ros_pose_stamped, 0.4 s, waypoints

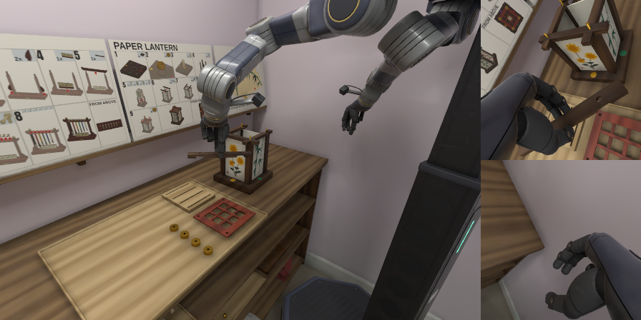R 303 -198 217, 0 0 -100, 83 -56 0, 34, tips 15 23 125, 24 71 126, 6 71 125, -10 40 67, -21 39 60. L 324 390 225, 0 1 -100, -92 40 1, 16, tips 15 -31 124, 23 -62 126, 6 -62 125, -10 -43 56, -22 -42 51. Base. Camera -256 693 498, 76 -49 -41, -53 -85 3
right_pose: {position: {x: 0.3030, y: -0.1983, z: 0.2174}, orientation: {x: 0.883, y: 0.469, z: 0.000, w: 0.002}}
right_gripper: {position: 0.0337}
right_thumb: {thumb_x: 0.0149, thumb_y: 0.0226, thumb_z: 0.1246}
right_index: {index_x: 0.0238, index_y: 0.0713, index_z: 0.1255}
right_middle: {middle_x: 0.0063, middle_y: 0.0712, middle_z: 0.1251}
right_ring: {ring_x: -0.0098, ring_y: 0.0402, ring_z: 0.0666}
right_little: {little_x: -0.0212, little_y: 0.0392, little_z: 0.0599}
left_pose: {position: {x: 0.3237, y: 0.3896, z: 0.2254}, orientation: {x: -0.546, y: 0.838, z: 0.005, w: 0.000}}
left_gripper: {position: 0.0160}
left_thumb: {thumb_x: 0.0154, thumb_y: -0.0313, thumb_z: 0.1240}
left_index: {index_x: 0.0232, index_y: -0.0623, index_z: 0.1257}
left_middle: {middle_x: 0.0064, middle_y: -0.0622, middle_z: 0.1249}
left_ring: {ring_x: -0.0100, ring_y: -0.0429, ring_z: 0.0559}
left_little: {little_x: -0.0218, little_y: -0.0417, little_z: 0.0511}
base: {forward: 0.0000, left: 0.0000, turn_left: 0.000}

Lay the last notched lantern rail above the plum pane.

right_pose: {position: {x: 0.3030, y: -0.1987, z: 0.2176}, orientation: {x: 0.883, y: 0.469, z: 0.000, w: 0.002}}
right_gripper: {position: 0.0338}
right_thumb: {thumb_x: 0.0150, thumb_y: 0.0228, thumb_z: 0.1246}
right_index: {index_x: 0.0237, index_y: 0.0709, index_z: 0.1255}
right_middle: {middle_x: 0.0063, middle_y: 0.0707, middle_z: 0.1250}
right_ring: {ring_x: -0.0099, ring_y: 0.0411, ring_z: 0.0661}
right_little: {little_x: -0.0213, little_y: 0.0391, little_z: 0.0597}
left_pose: {position: {x: 0.4089, y: 0.2756, z: 0.2488}, orientation: {x: -0.395, y: 0.919, z: -0.002, w: 0.000}}
left_gripper: {position: 0.0014}
left_thumb: {thumb_x: 0.0161, thumb_y: -0.0389, thumb_z: 0.1220}
left_index: {index_x: 0.0227, index_y: -0.0584, index_z: 0.1246}
left_middle: {middle_x: 0.0061, middle_y: -0.0582, middle_z: 0.1239}
left_ring: {ring_x: -0.0101, ring_y: -0.0432, ring_z: 0.0557}
left_little: {little_x: -0.0214, little_y: -0.0417, little_z: 0.0513}
base: {forward: 0.0000, left: -0.0001, turn_left: -0.001}
